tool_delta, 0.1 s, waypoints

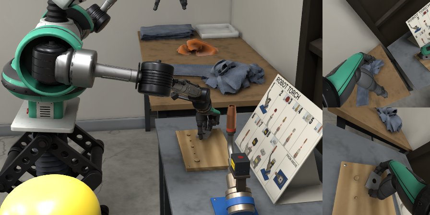R 149 746 1581, -1 100 0, 42 1 91, 51, tips 15 13 124, 24 80 125, 6 79 125, -10 41 65, -22 39 58. L 28 314 1857, 0 100 0, -100 0 -9, 96, tips 15 12 123, 21 -106 124, 4 -106 125, -13 -107 122, -28 -104 102. Base. Camera 777, -1 38 93, 100 2 0

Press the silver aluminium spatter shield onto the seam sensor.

R500500500500500501485t501509499i500497499m500496499r500500499l501500499 L501500500500500500500 B500500500
